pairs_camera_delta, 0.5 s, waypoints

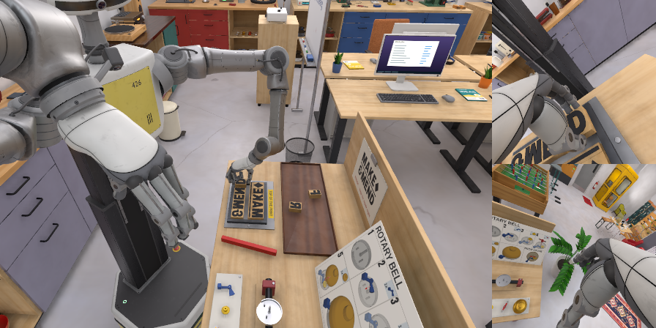R -128 57 397, 0 78 63, 84 34 -42, 104, tips 9 -10 133, 25 112 135, 7 113 135, -11 113 131. L -24 74 1297, 0 78 63, 100 4 -5, 46, tips 13 -18 134, 26 -80 136, 7 -80 135, -11 -47 60. Base. Camera 1776, 0 -78 -62

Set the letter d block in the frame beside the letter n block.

R: position x=+0 y=+0 z=+0 rotation rx=+0.0 ry=+0.0 rz=-0.1 | L: position x=-1 y=+12 z=+3 rotation rx=-0.1 ry=+0.1 rz=-0.1 grip=-15 thumb thumb_x=-2 thumb_y=-15 thumb_z=-3 index index_x=-1 index_y=+8 index_z=-1 middle middle_x=-1 middle_y=+8 middle_z=-2 ring ring_x=+0 ring_y=+1 ring_z=+0 | base forward=+0 left=+0 turn_left=+0.0
